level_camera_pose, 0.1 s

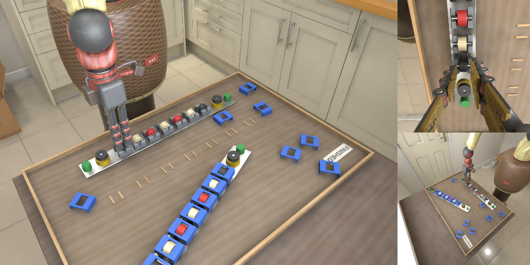R -210 533 573, 0 100 1, 61 1 -79, 24. Base. Camera 599, -1 67 74, 100 2 0
R447633393500600501561501421024 B500500500

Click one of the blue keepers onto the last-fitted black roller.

R446632390499600501567501425059
